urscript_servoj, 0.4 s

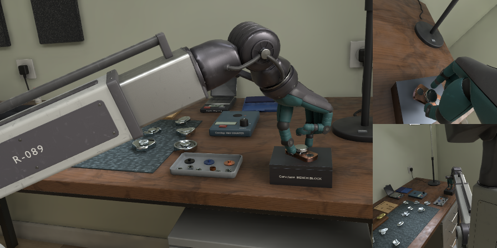R joints 50 106 94 9 -71 -14, 506 -469 66, 0 1 -100, 81 -58 0, 14, tips 12 24 122, 18 70 123, 7 37 87, -9 32 79, -18 32 70. Torso joints 354. Base. Camera -171 -635 348, 81 50 -31, 49 -86 -10
servoj([0.8641, 1.8580, 0.094, 0.1605, -1.2368, -0.2459])
rq_move(216)
set_thumb([0.012, 0.024, 0.122])
set_index([0.018, 0.070, 0.123])
set_middle([0.007, 0.037, 0.087])
set_ring([-0.009, 0.032, 0.079])
set_little([-0.018, 0.032, 0.070])
set_torso([0.354])
set_base([0.000, 0.000, 0.0000])

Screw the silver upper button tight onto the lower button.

rq_move(255)
set_thumb([0.001, 0.038, 0.121])
set_index([0.029, 0.057, 0.122])
